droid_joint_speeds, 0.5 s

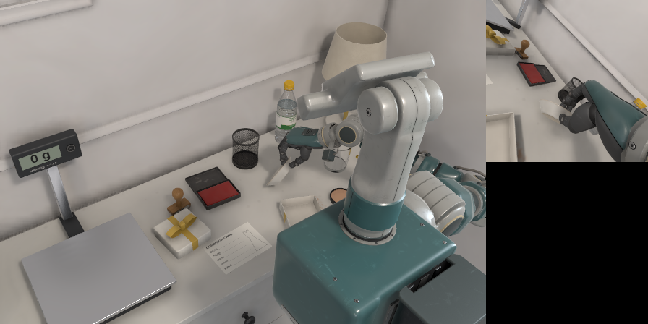R joints 7 59 -8 108 70 -46 -12, 539 -284 98, 26 13 -96, 84 46 29, 7, tips 15 34 124, 24 56 126, 7 56 125, -10 42 58, -21 41 53. Torso joints 749. Camera -224 409 965, 62 -44 -65, -56 -83 2

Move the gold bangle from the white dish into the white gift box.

[0.11, 0.05, -0.12, 0.27, -0.18, -0.33, 0.35, 1.00, 0.000, 0.000, 0.000, 0.000, 0.000, 0.000, 0.000, 0.000, 0.000, 0.000, 0.000, 0.000, 0.000, 0.000, 0.000, 0.000]
